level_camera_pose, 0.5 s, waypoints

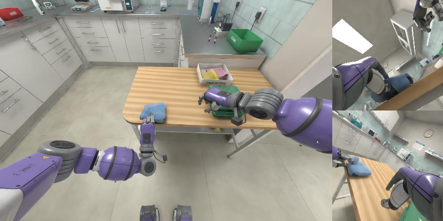R 172 390 331, -18 95 25, -56 -31 77, 16, tips 15 25 124, 15 68 126, 6 44 74, -10 40 66. L -71 475 323, -1 31 95, 0 95 -31, 0, tips 11 -40 122, 17 -58 125, 7 -45 63, -10 -43 56. Base. Head 0 52. Camera 1310, 0 78 62, 100 0 0
R543597333482595525444469577016t500500500i500500500m500500500r500500500 L482619331499531595500595469000t500500500i500500500m500500500r500500500 B500500500 E500500

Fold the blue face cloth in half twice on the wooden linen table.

R541596334479595524449469580021t500497500i499503500 L482612334499538592501592462000t505489497i502513495r500501501
